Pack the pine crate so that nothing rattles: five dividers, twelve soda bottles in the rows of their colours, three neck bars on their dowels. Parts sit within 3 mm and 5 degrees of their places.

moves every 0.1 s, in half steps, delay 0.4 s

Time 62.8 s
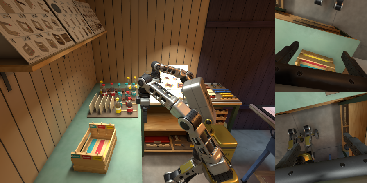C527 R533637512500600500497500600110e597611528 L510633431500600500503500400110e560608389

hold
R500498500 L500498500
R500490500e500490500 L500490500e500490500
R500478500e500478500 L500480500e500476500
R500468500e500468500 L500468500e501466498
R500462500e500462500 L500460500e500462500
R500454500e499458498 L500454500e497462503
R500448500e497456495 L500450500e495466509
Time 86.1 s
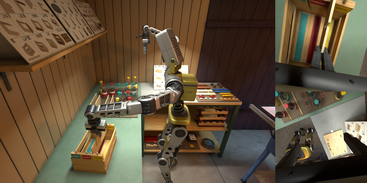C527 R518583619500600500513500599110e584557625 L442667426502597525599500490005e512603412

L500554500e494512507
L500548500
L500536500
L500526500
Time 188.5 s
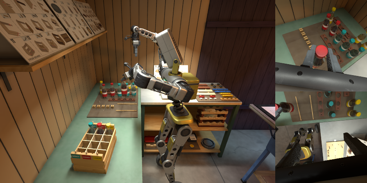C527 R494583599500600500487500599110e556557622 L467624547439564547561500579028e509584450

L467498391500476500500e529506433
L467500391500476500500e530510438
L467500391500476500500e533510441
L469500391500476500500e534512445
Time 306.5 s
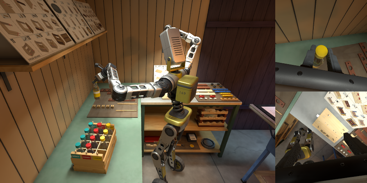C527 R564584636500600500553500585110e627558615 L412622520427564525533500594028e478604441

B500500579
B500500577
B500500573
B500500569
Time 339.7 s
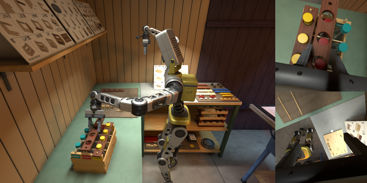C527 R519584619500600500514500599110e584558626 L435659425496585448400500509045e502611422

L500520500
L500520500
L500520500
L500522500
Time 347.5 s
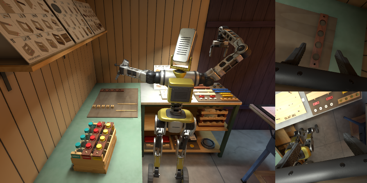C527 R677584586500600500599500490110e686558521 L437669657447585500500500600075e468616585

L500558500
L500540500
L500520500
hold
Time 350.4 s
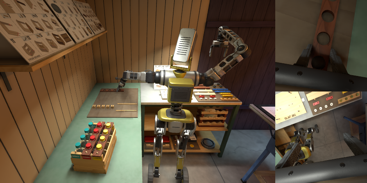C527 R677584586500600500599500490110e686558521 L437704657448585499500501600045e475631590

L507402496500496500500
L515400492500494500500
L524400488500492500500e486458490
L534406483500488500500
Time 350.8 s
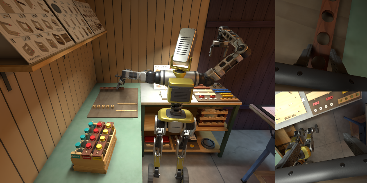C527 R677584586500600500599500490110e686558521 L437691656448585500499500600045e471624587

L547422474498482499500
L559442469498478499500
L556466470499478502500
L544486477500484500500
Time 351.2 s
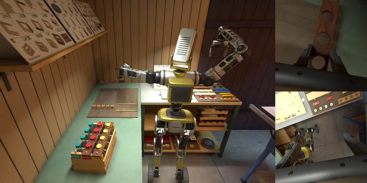C527 R677584586500600500599500490110e686559521 L441669654448585497494500600045e467615584

L524498488498490499500
L507502496498496499500
hold
hold
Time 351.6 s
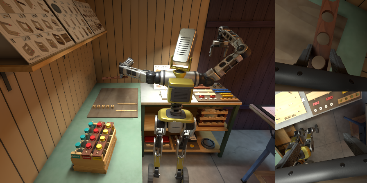C527 R677584586500600500599500490110e686559521 L453658648448585490479499598045e467613583

hold
hold
L500502500
L502502501
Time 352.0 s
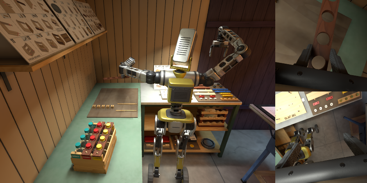C527 R677584586500600500599500490110e686559521 L455658647449585488477500597045e467613583

hold
hold
L500500500
hold
B500500501
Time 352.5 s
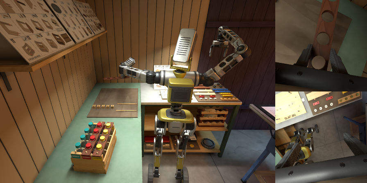C527 R677584586500600500599500490110e686559521 L455658647449585488477500597045e467613584

B500500507
B500500515
B500500524
L498500499 B500500531
B500500539
R499500502 L499500498 B500500546
B500500552
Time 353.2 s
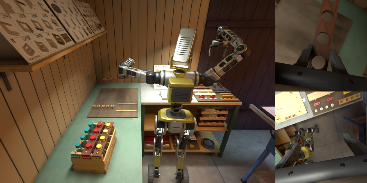C527 R675584589500600500600500493110e686559526 L451658643450585486474500596045e465613579

L498500499 B500500558
R498500499 B500500563
B500500568
L501500498 B500500572
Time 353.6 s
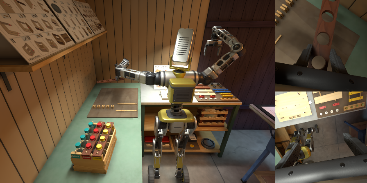C527 R666584601500600500600500506110e684559540 L436658625452585480461500592045e458613561

B500500576
B500500578
B500500579
B500500580
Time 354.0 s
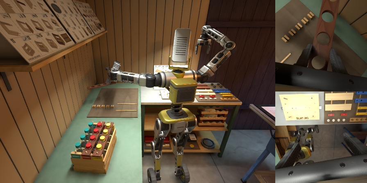C527 R647584617500600500597500526110e678558561 L418658594457585470444500583045e452613535

R500500500 B500500581
B500500580
B500500579
B500500576
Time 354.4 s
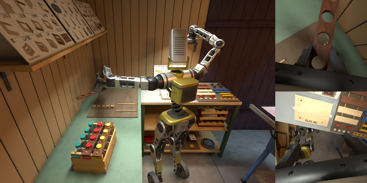C527 R622584630500600500588500548110e665558584 L405658552465585461425500567045e452613503

B500500573
B500500569
B500500565
B500500559
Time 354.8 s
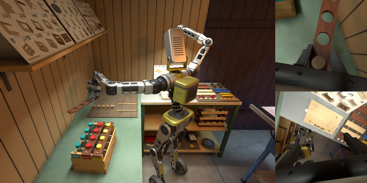C527 R594584637500600500573500568110e647558602 L403658508476585454411500546045e461613472

R502500501 B500500553
B500500547
L499498502 B500500541
B500500533
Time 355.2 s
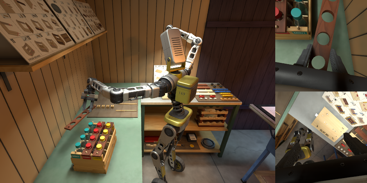C527 R569584637500600500557500582110e629558614 L410658471486585450404500527045e473613448

B500500525
R502500501 L499500502 B500500517
L499500504 B500500510
R502500501
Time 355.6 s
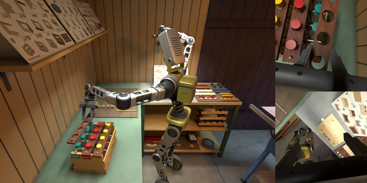C527 R554584634500600500545500589110e617558619 L418658447494585448401500513045e483613435

hold
hold
hold
hold
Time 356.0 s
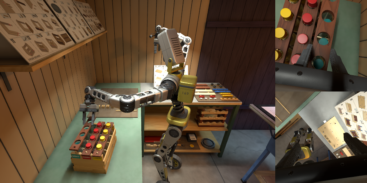C527 R549584632500600500541500591110e613559620 L422658440496585448400500508045e486613432

L496510507500502500500
L494518515500504500500
L495520511
L499520502
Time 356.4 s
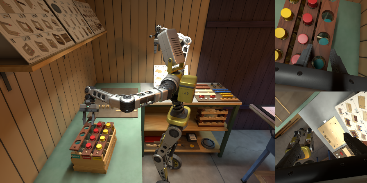C527 R549584633500600500541500591110e613559620 L422658441496585448400500508045e486613432

L500520500
L500518500
L500518500
L500520500
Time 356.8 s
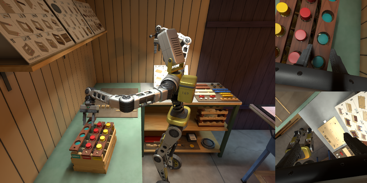C527 R549584633500600500541500591110e613559620 L421662443495585448401500510045e485614434

L500520500
L500518500
L500512500
hold
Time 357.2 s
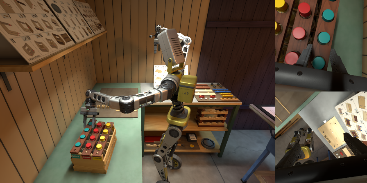C527 R549584633500600500541500591110e613559620 L421667443495585448401500510045e485616434

hold
hold
L500504500502500501510
L500504500502500501506
hold
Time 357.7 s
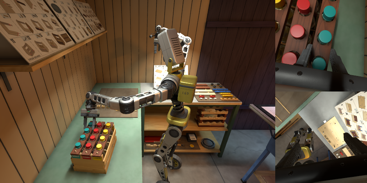C527 R549584633500600500541500591110e613559620 L421669443495585448400500510045e485617434

hold
hold
hold
L500488500
L500466500
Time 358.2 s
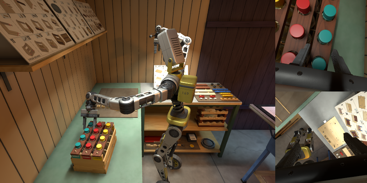C527 R549584633500600500541500591110e613559620 L421670442495585448401500510055e485617434

L500446500
L500434500
L502428501502500501529
L507426504508500500500
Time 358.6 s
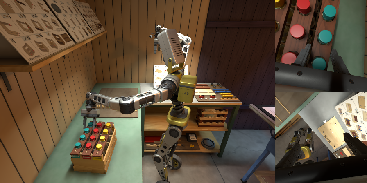C527 R549584633500600500541500591110e613559620 L421667443495586448400500510051e485616433

L514428508515500498500
L517430513520500495500
L517440513520500497500
L514456510517500499500e509478492
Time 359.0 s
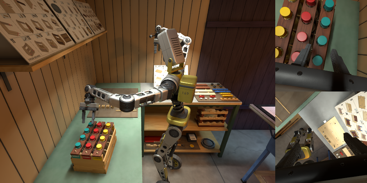C527 R549584633500600500541500591110e613559620 L421650443494587451401499510080e486611433

L509474507511500499500
L503488503
hold
hold
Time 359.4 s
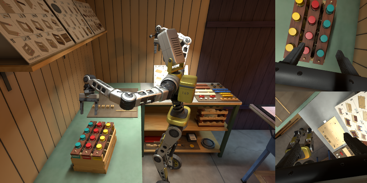C527 R549584633500600500541500591110e613558620 L425638445496593463401500510080e487606431

hold
hold
L496504513500510500462
L492508529499520502500
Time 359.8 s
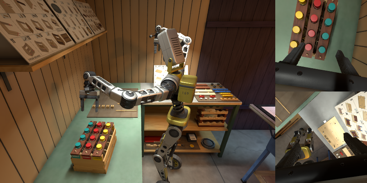C527 R549584633500600500541500591110e614558620 L425636446496594466401500510080e487606431

L490512541499528504500
L488512549496534505500
L488514551496536505500
L489514553496536505500
L489514553498536506500
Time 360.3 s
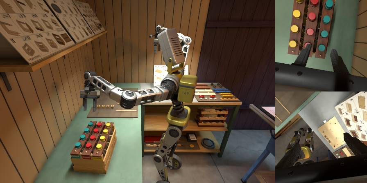C527 R549584633500600500541500591110e614558620 L424637450492594466402499520042e487606432

L487514552498536506500
L487512552497536503500
L489512555497538503500
L489514555498538506500
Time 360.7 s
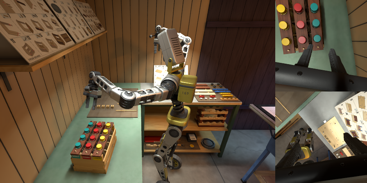C527 R549584633500600500541500591110e614558620 L422640462479592468412496547042e486607433

L489514553498536506500
L489512555496536505500
L489512555496536505500e492498514
L490514556498536506500e495498509
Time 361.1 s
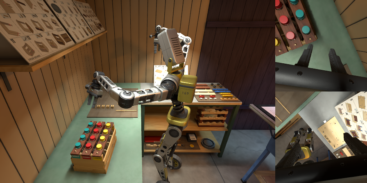C527 R549584633500600500541500591110e613558620 L419643474467591473429495570042e484608436

L490512556498536506500
L489512555496536505500
L490514556497536503500
L490514556499538504500
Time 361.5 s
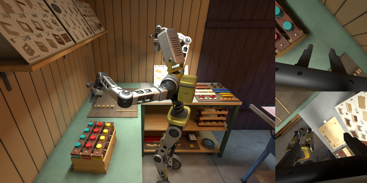C527 R549584633500600500541500591110e613559620 L416646486457589482451494587042e482608439

L490512556498538506500
L490512556498536506500
L492514556498536506500
L492514556496536505500
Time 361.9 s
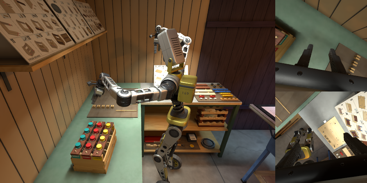C527 R549584633500600500541500591110e613559620 L414649498451587493477495597042e480610443

L490512556496536505500
L493512554498536506500
L494512550498532506500
L495510540499526504500
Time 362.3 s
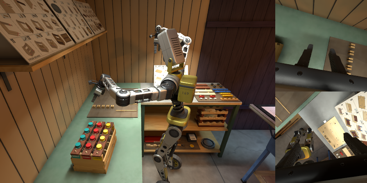C527 R549584633500600500541500591110e613559620 L412652511447585506506496600042e478611447

L496506528499518502500
L498502514499510502500
hold
hold
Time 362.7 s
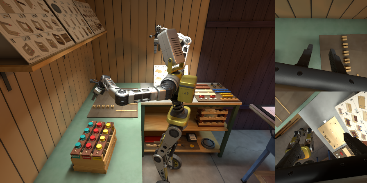C527 R549584633500600500541500591110e613559620 L410655523447583519533500594042e476613451

hold
hold
hold
L501500498
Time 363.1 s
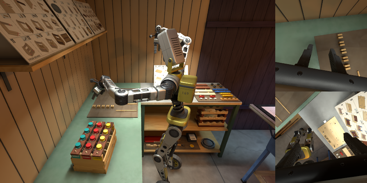C527 R549584633500600500541500591110e613559620 L410655525447582521538500593042e476613452

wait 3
B500500503
B500500513
B500500526
L499500498 B500500540
R499500498 B500500551
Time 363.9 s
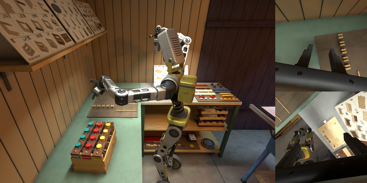C527 R549584633500600500541500591110e613559620 L410655525447582521537500593042e476613451

R498500499 L501500498 B500500560
R498500499 L501500498 B500500567
L501500498 B500500571
B500500572
